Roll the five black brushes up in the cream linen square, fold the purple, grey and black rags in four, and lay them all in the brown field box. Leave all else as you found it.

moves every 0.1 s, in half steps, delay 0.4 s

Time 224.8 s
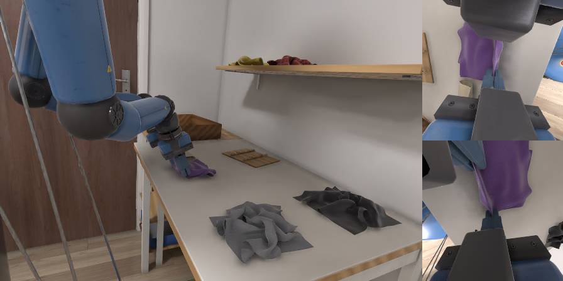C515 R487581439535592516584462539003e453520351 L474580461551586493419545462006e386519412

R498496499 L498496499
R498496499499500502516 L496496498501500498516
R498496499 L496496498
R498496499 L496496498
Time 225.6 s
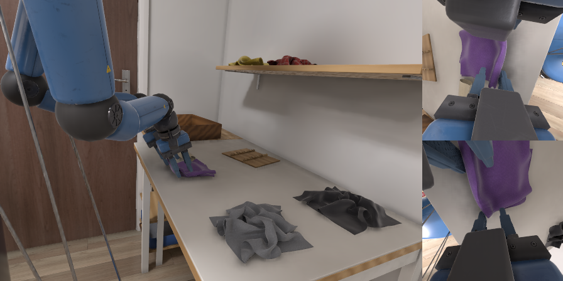C515 R486580438534593515584462539032e453520351 L473579460554584494421548462032e384518409

R498490499 L495490497499500502500
R497486496499500502500 L495488497
R496484495498500504500 L495484497498500504500
R498480495497500505500 L495480497497500505500
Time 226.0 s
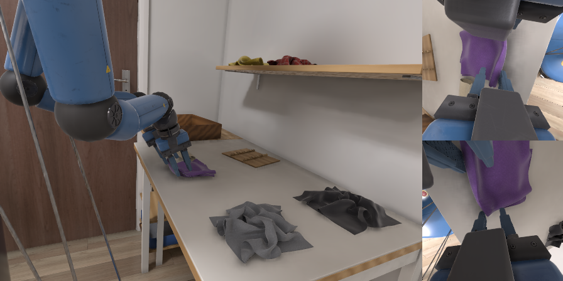C515 R485579438534593515584463539032e452520350 L472578460554584494421548462032e384518409

R500478496499500506500 L495478497497500505500
R498478495497500505504 L496476498497500505504
R502474492497500505500 L499474497496500507500
R505470491497502505500 L501470498495500509500
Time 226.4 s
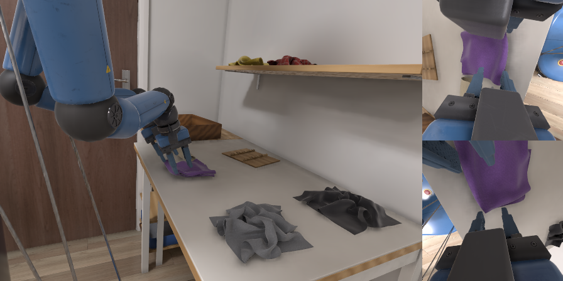C515 R484576437531594514585466540040e453520350 L471575460552585493420546462040e383518408

R509468487496500507500 L505466496495500511500
R512464486496500507500 L505464494494500512500
R511464483496500507500 L507466495494500512500
R510468485496500507500 L507468495494500512500
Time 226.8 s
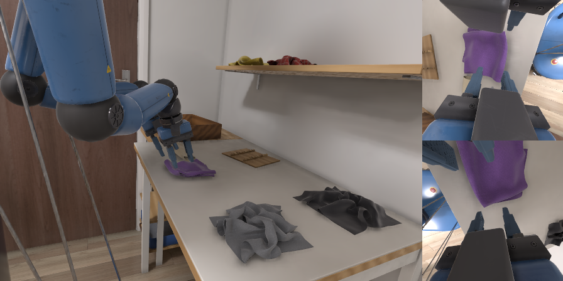C515 R485570436527595512587470540044e453520350 L470570459547588491418541461044e384518409

R508476488497500505500 L505476496495500511500
R506484492498500504500 L504484497496500507500
R503492495 L501492498
hold
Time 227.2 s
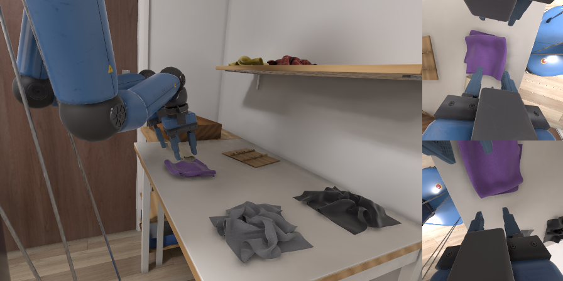C515 R487563432522597510588476541044e454520350 L471562458539591487414531459044e387520414

hold
hold
B500499500
B500492500
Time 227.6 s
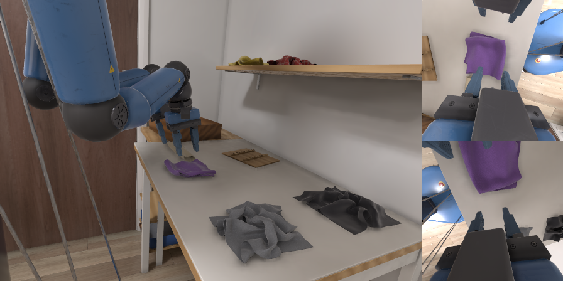C515 R488560431519598509589479541044e455520351 L472559457535592486413527458044e390521417

B500479500
L502498496 B500466500
B499456500
B499451499
B499452499
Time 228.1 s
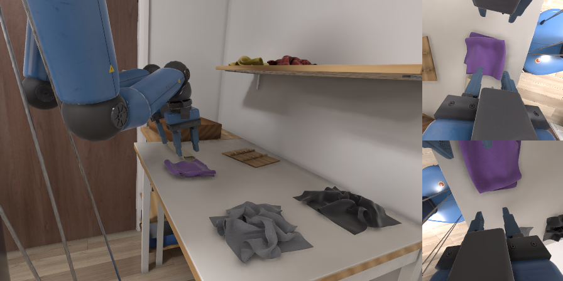C515 R488560430520598509589478541044e455520350 L472559457535592485413527458044e390521416

B500458500
B500469501
B500482500
hold
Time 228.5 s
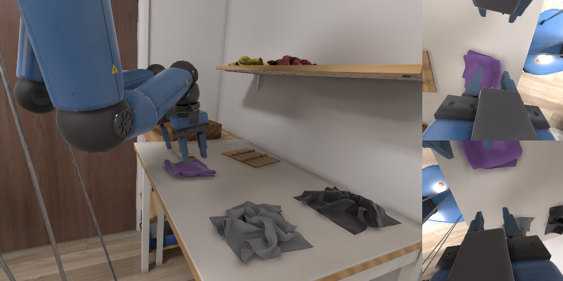C515 R496560414520598509589479541044e463520333 L480559440535592485413527458044e398521400

hold
R499500502500502500500 L498500504500498500500 B500500500
R503500495500506500500 L502500496499494502500
R506498483501510503500 L506500488501490503500
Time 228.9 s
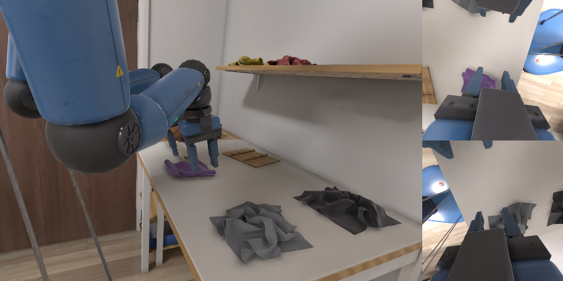C515 R502560399519598509589478541044e469520320 L486559426535593486413527458044e404521386

R509498478503512504500 L510500485503486504500
R512498477501516503500 L510500485502482505500
R512498477500520504500 L508500484501478507500
R512498472502524505500 L509502482501474507500
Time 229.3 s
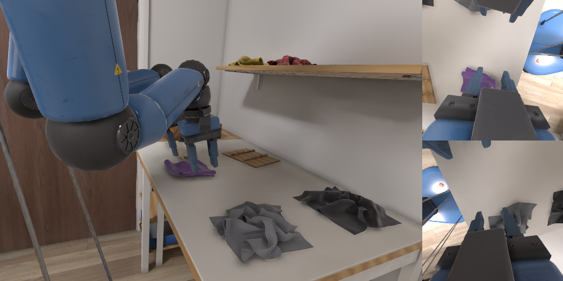C515 R502560400520598508589478539044e469520320 L486559427535593486414526456044e404521387

R515498467502526505500 L514502478501472507500
R519496463502528505500 L515500474503470508500
R519496463502530505500 L515500474503468508500
R517498462501530507500 L516502472503468508500
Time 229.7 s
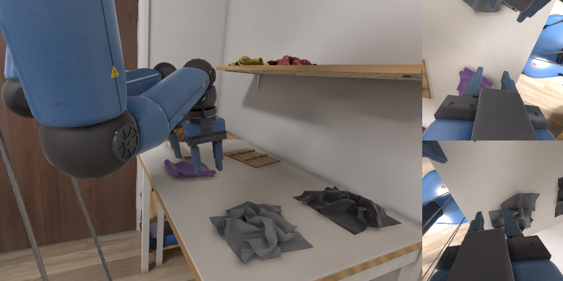C515 R505560394518598507594481528044e469520317 L488559423533594492419523446044e402520388

R517498462501532507500 L516502472502468510500
R517498462502532505500 L514502473502466510500
R516498463502530505500 L514502473502466510500
R515498465502530505500 L514502473502468510500
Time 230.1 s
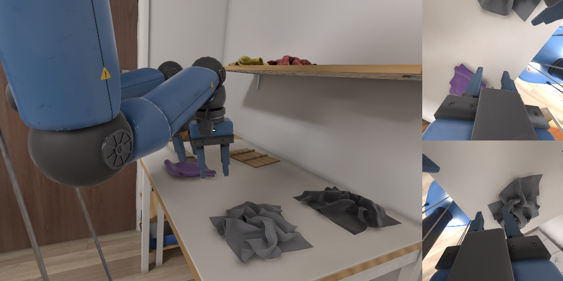C515 R508559387515599506599485507044e469521313 L491560418528596501433520429044e402521391

R515500465502528505500 L514502473501470507500
R514500469502526505500 L513502475499472506500
R510500471502526505500 L513502475497474505500
R511504470502526505500 L511504474494474504500
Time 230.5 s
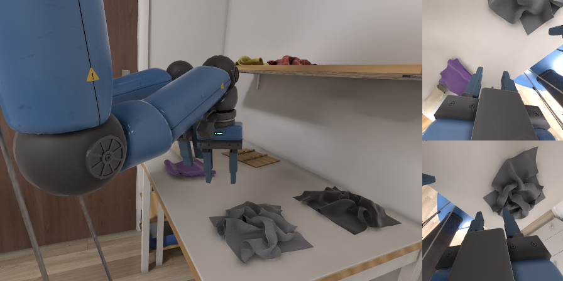C515 R512559379511599504598490483044e468522309 L495560412519598508451517414044e406522395

R514506469500528504500 L513506471492472503500
R514508469500530504500 L515508467492470503500
R512512468502530505500 L515510467492470503500
R513514466502530505500 L515510467490470502500
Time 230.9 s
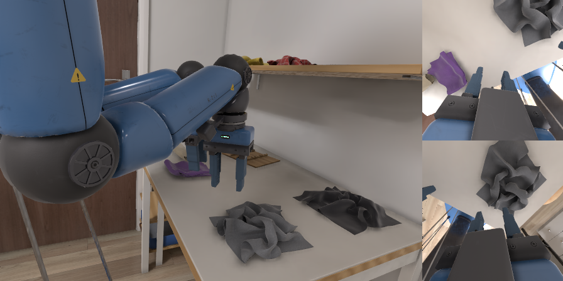C515 R515559371507600503593494462044e468522306 L498561406512599512470515406044e413522397

R513514466500532504500 L515510465490470502500
R510516467500532504500 L515512465489468503500
R509516469500530504500 L515514465489470503500
R511516470502528505500 L515512470492472503500
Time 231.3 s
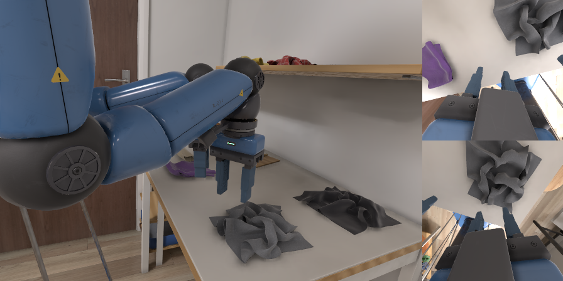C515 R518561364504600503582499443044e466522303 L501563399508599508492509401044e418522397

R512516472503528504500 L515512471493474501500
R508514475501524503500 L512512472493476501500
R507514477500522504500 L511510474493478501500
R506512480501520503500 L511506479495482502500
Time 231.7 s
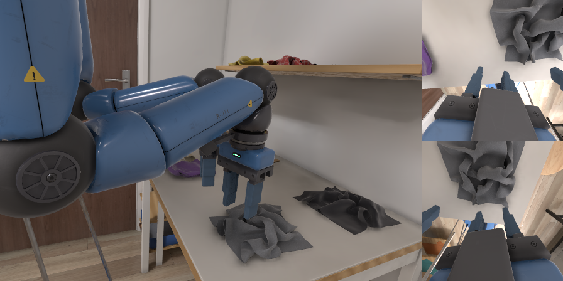C515 R520564357501600503566502425044e464522301 L504566392504600502516502401044e423522397

R505510485499514502500 L506506483495484502500
R505506489499510502500 L504506488497490501500
R504502493500506500500 L504504493497494501500
hold
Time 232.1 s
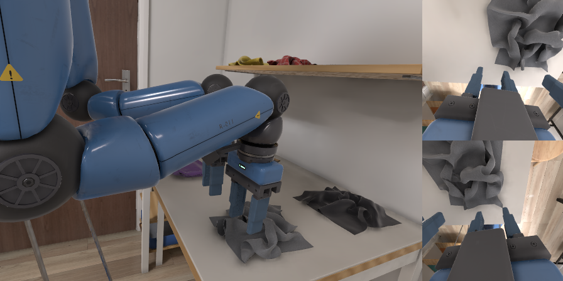C515 R522567352499600504552504415044e463522299 L507568386503600498532498405044e427522396

R500500500500502500500
hold
hold
R498506499 L501506498
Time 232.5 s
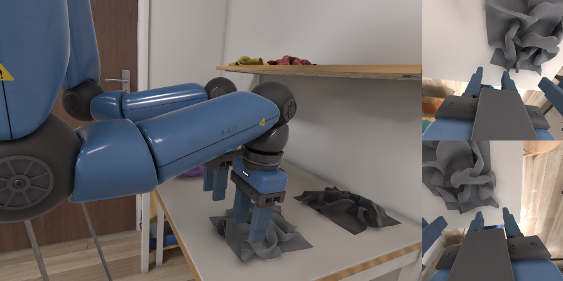C515 R524569349497600504543505410044e462522299 L508570383502600496542495409044e429522396

R498516499 L504514497503500499500
R496524498 L507524495
R496530498 L507530495504500502500
R497530501499498497500 L505530494
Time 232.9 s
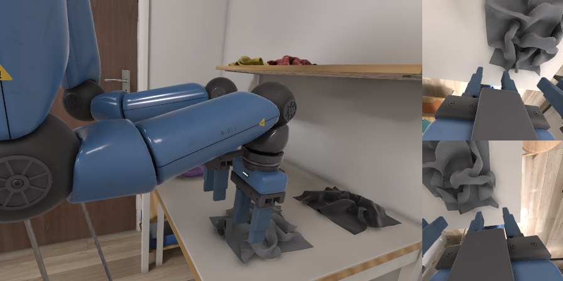C515 R524569349497600504542505409044e462522299 L508570383502600495542495410044e429522396

R497528501499498497497 L505526494502500501500
R497524501 L504522497
R498518499 L501518498
R500516500 L501516498
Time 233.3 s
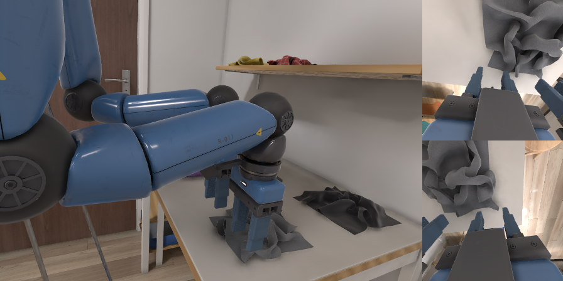C515 R523574349497600504542505409044e461522298 L510574382502600497542497409044e430521395

R500516500498500499500 L501514498
R499512502 L500514500
R499510502 L500512500502500501500
R500508500 L500508500
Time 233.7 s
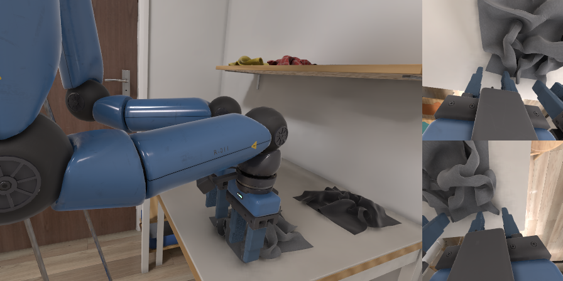C515 R523580349499600504543504410041e461522297 L511580381501600498542498409044e431521395

R500504500 L501504498
R500502500 L500502500
hold
hold
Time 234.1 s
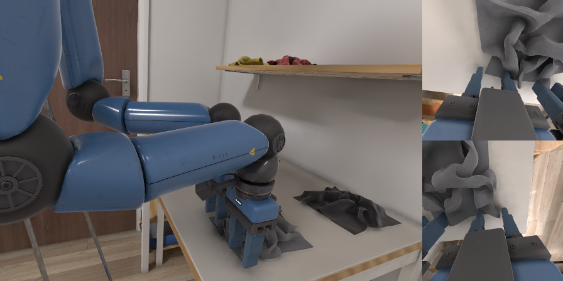C515 R523583349499600503543503410041e461522297 L511583381501600499542498409044e431521395

hold
R500502500 L500502500
R501508503 L500508500
R503510504 L500510500
R501508503 L500508500
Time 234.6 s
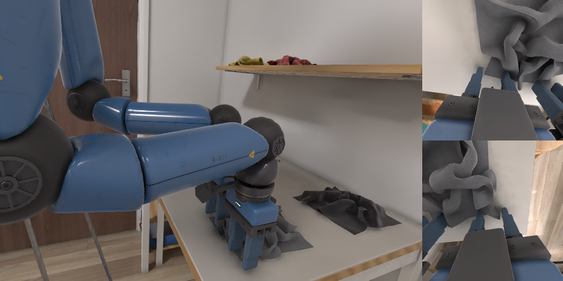C515 R523584349499600503543503410041e461522297 L511584381501600499542498409044e431521395

R500506500 L500506500
L500506500
hold
hold
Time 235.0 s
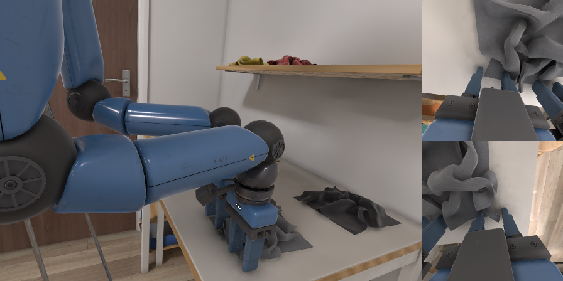C515 R523585349499600503543503410041e461522298 L511585381501600499542498409044e432521395

R498506499499500502495 L500506500500500500494
hold
R498504499
hold
hold
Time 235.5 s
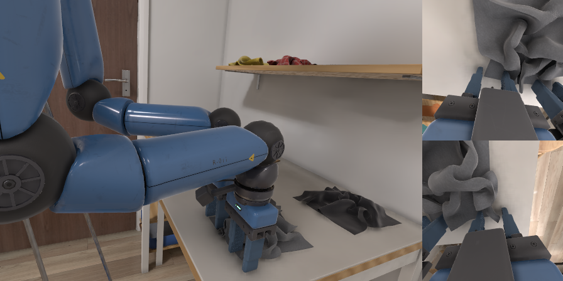C515 R523585349499600504543504410041e461522298 L511585381501600498542498409044e432521395

R499506497
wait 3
L497508501
hold
hold
L497506501
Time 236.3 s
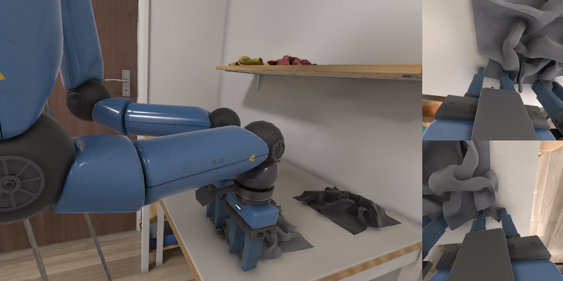C515 R523585350499600504543504410036e461522298 L511585380502600498542497409038e431521395

hold
hold
R499504497
L499508502
hold
R499506497
L497506501
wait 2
R499506497497500501494 L499506502502500501493
hold
L497508501
R499506497497500501497 L499508502502500501504
hold
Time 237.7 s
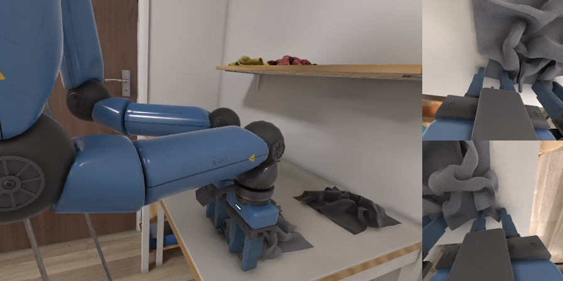C515 R523585350499600504543504410036e461522298 L511585380502600498542497409038e431521395

hold
R499506497497500501496 L496506503501500503493
hold
L499508502502500501500
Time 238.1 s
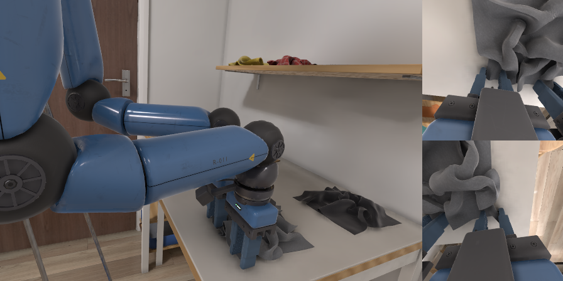C515 R523585350499600504543504410028e461522298 L511585380502600498542497409031e431521395

hold
hold
hold
R501506498499502502493 L499508502502500501494
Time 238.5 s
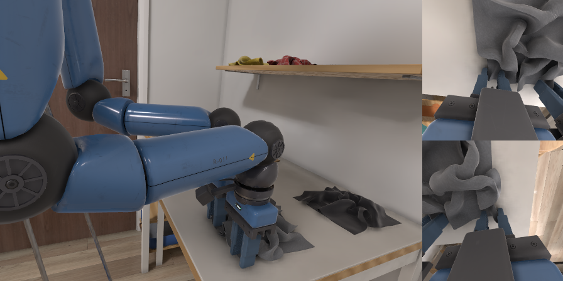C515 R523585350499600503543503410024e461522298 L511585380502600498542497409024e432521395

hold
hold
R499506497
hold
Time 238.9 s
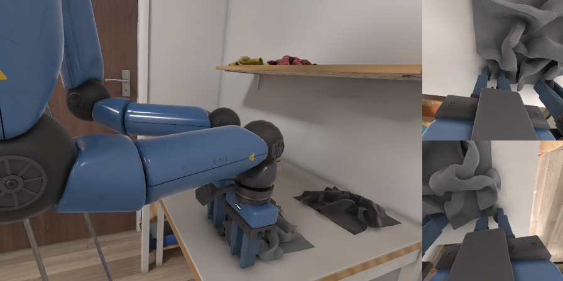C515 R523585350499600503543503410024e461522298 L511585380502600498542497409024e432521395

hold
R499506497498500499493 L498506504502500501493
hold
R498506499499500502500 L499508502
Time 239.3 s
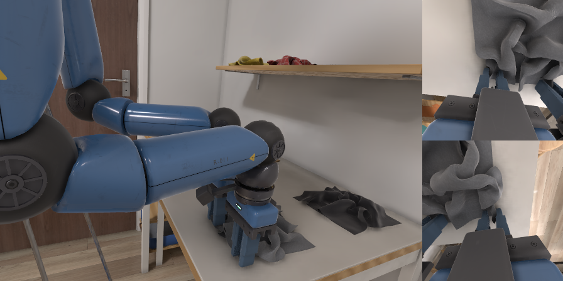C515 R523585350499600504542504409018e461522298 L511585380502600498542497409018e432521395

L497508501502500501504
hold
hold
R498508499499500502495 L497508501499500502496
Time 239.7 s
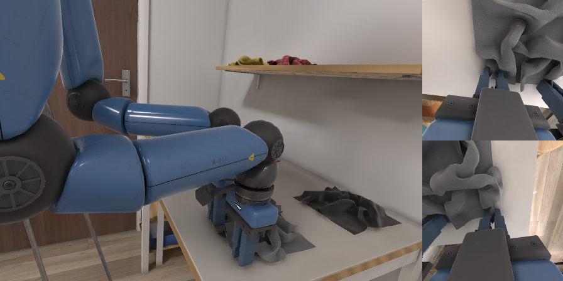C515 R523585349500600503542503409013e461522298 L511585380502600498542498409018e432521395

R498506499
R498506499499500502495 L497508501502500501496
hold
hold
hold
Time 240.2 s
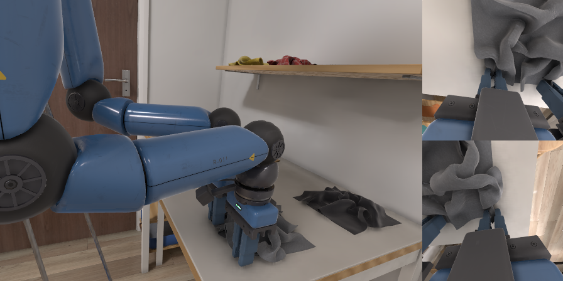C515 R523585349499600503542503409013e461522298 L511585380502600498542498409012e432521395

hold
R498506499
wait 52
R498500499 L496504503
R499496497 L496500503
R499490497498500499500 L498490504
R501482498499500497495 L498480504500500500495
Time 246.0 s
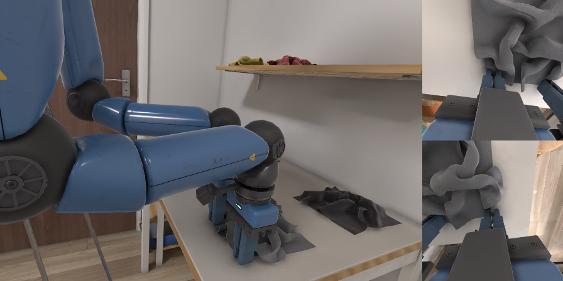C515 R523585349499600503542503409009e461522298 L511585380502600499542498409008e432521395

R501476498499500497500 L499474502
R501472498 L497474501
R500472500499500497500 L498472504503500499500
R501470503500500496500 L498470508505500496500
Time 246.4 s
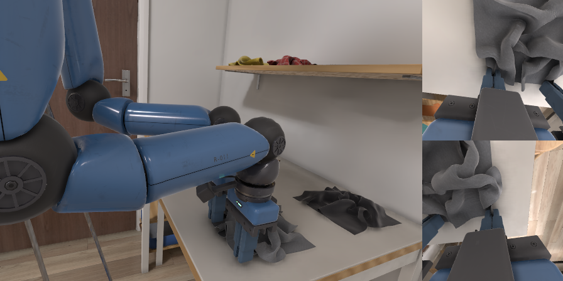C515 R523583349499600503542503409006e461522298 L511584381501600499542498409007e431521395

R500468504502500492500 L495468509504500493500
R499464506503500490500 L494464512504500493500
R499460506503500490500 L495460515506500492500
R501458507505500491500 L495458515507500490500
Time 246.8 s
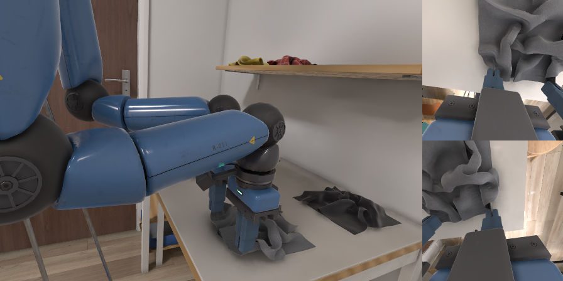C515 R523577349502600502542501409003e461522297 L510578382502600500542499409002e430521395

R500460509505500489500 L494460517505500489500
R499460511504500488500 L493460519505500489500
R498460513504500488500 L492460521507500490500
R498460513503500490500 L493460519507500490500
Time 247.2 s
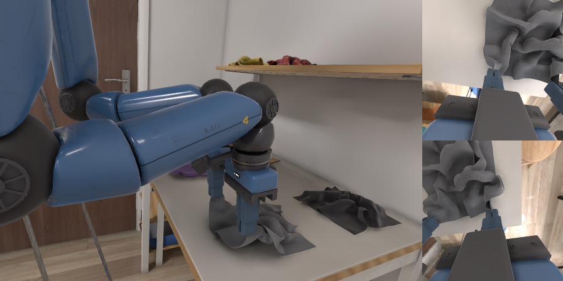C515 R523570350508600504542500409003e459522296 L509570384508600503542499409002e427522396

R498462513505500491500 L493462519505500491500
R497462514505500491500 L492464521504500493500
R496464516504500493500 L493464523504500493500
R495464518504500493500 L493462523505500491500
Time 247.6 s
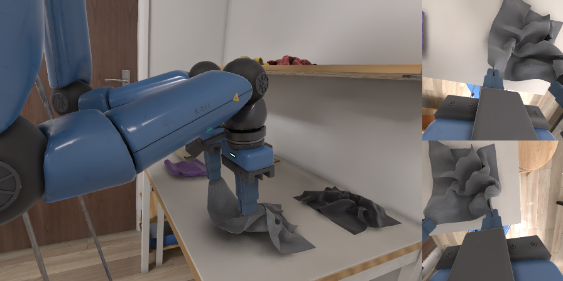C515 R523560353517598508542500409003e458522294 L508560389517598508542500409002e422522396

R494462521505500491500 L490462524505498491500
R493462523505500491500 L489462526504500493500
R493464523504500493500 L491464527504500493500
R493464523503500495500 L491466527504500493500
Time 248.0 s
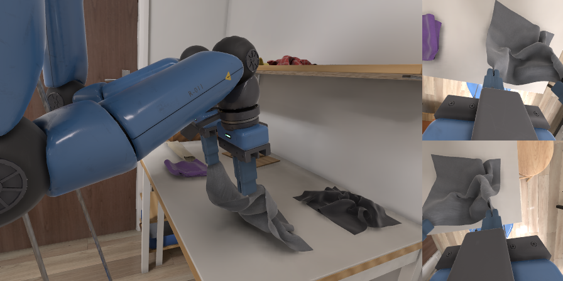C515 R523551356523597511542500409003e458522294 L506552393523597511542500409002e418522397

R492466525503500495500 L491468527504500493500
R490470524503500495500 L491470527505500496500
R491472522503500495500 L489472526505500496500
R492474521502500496500 L490474524
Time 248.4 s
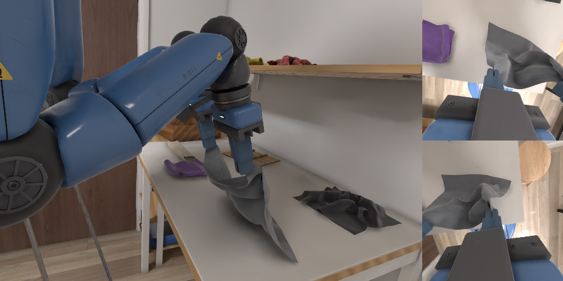C515 R521543361529595513542500409003e460522295 L504544399529595513542500409002e415522397

R494476521502500496500 L490476524502500496500
R494478521 L490478524
R493478523501500498500 L490480524501500498500
R492478525502500496500 L491478527501498498500
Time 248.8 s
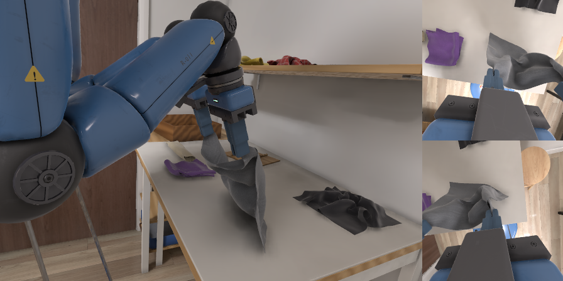C515 R519537366533593515542500409003e463522298 L502537405533593516542500409002e413522397

R490480524 L491480527501498498500
R491482522 L490482524501500498500
R492484521501500498500 L492484521
R494486517 L493486519503500499500
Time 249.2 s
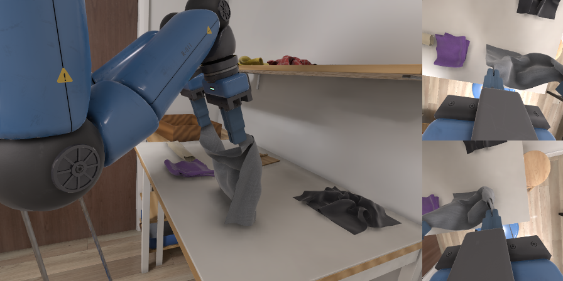C515 R517532371535592516542500409003e465522303 L499532410535592516542500409002e413522397

R495490513 L494490512
R498494508 L496494507
L498496504
hold
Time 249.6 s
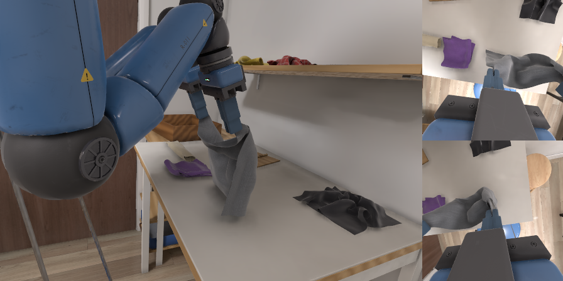C515 R515528376536592517542500409003e467522308 L497528415536592517542500409002e413522396

hold
hold
hold
hold
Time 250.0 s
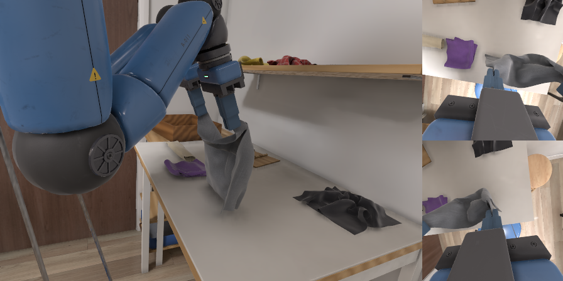C515 R515527377536592517542500409003e468522310 L497527417536592517543501410002e413522396

hold
L500500500
hold
hold
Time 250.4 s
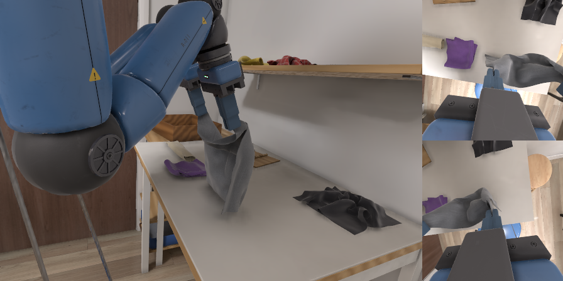C515 R515527377536592517542500409003e468522310 L497527417536592518543501410002e413522396

R498500499 L499500502
R499502497 L496500503
R499506493 L493498505499500497500
R499508488 L492498507
R500510487501500498500 L489498508
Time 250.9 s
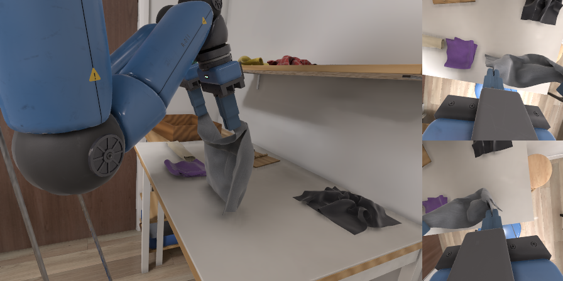C515 R515527377536592517542500409003e468522310 L497527417536592517543501409002e413522396

R500510487 L489498508
R500508491 L491498509
R499506493 L495500506
R500504496 L496500503
